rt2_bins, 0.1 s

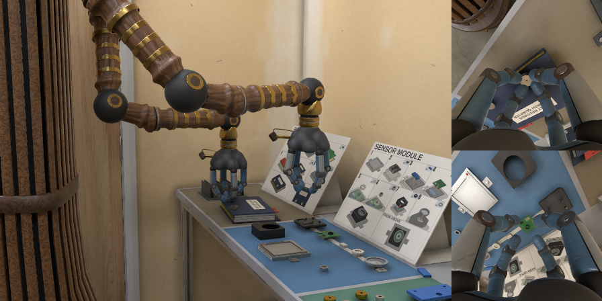R 720 -89 159, -1 1 -100, 92 39 0, 40, tips 0 -30 179, 30 0 179, 0 29 178, -30 0 179. L 494 213 48, -1 1 -100, -27 96 1, 15, tips 0 19 176, 17 -8 176, -6 -16 176, -16 8 176. Base. Camera 420 -1686 525, 3 99 -16, 100 -3 0

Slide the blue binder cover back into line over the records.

0 128 128 128 128 128 128 203 128 128 128 128 128 128 128 128 128 128 128 128 129 128 129 128 128 128 254 128 128 128 128 129 128 128 128 128 128 127 128 128 128 128
